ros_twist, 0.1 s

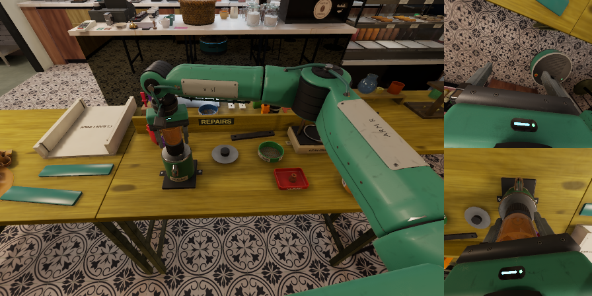R 613 62 162, 0 0 -100, -9 100 0, 69. L 379 571 274, 0 0 -100, 0 -100 0, 110. Base. Head -10 44. Camera 135 -11 577, 71 -13 -70, -17 -99 0

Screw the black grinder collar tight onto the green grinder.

right_twist: {linear: {x: 0.000, y: -0.001, z: 0.000}, angular: {x: 0.09, y: -0.03, z: 2.08}}
right_gripper: {position: 0.069}
left_twist: {linear: {x: 0.000, y: 0.000, z: 0.000}, angular: {x: 0.00, y: 0.00, z: 0.00}}
left_gripper: {position: 0.110}
cmd_vel: {linear: {x: 0.000, y: 0.000}, angular: {z: 0.00}}
head: {pan: 0.00, tilt: 0.00}
